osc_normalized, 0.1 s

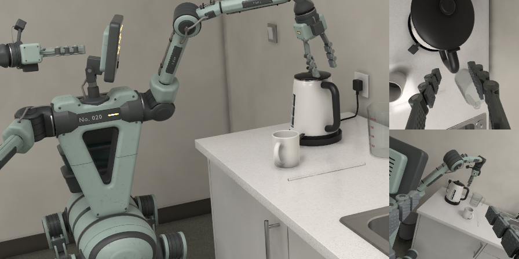R 351 -68 400, -18 98 -7, 97 19 12, 116. L 406 662 260, -3 33 -94, -8 94 33, 53. Camera 2044 -277 642, -92 28 -28, 32 94 -8

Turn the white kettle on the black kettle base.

[0.000, 0.000, 0.000, 0.000, 0.000, 0.000, -1.00, -0.002, 0.024, -0.069, 0.000, 0.000, 0.000, 0.09]
